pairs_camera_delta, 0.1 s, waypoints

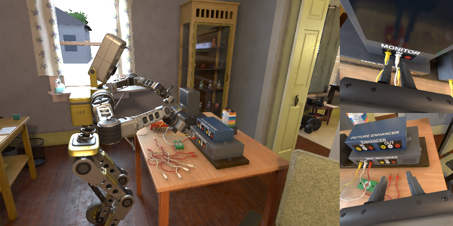R 97 105 1092, 64 52 57, 50 28 -82, 47. L 58 -51 1568, 66 62 42, 29 31 -91, 20. Base. Camera 1409, 2 -95 -31

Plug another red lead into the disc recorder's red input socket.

R: position x=+11 y=+50 z=+66 rotation rx=-1.5 ry=+10.0 rz=+5.4 | L: position x=-66 y=-33 z=+29 rotation rx=-0.1 ry=+0.1 rz=-0.4 grip=+10 | base forward=+0 left=+0 turn_left=+0.0
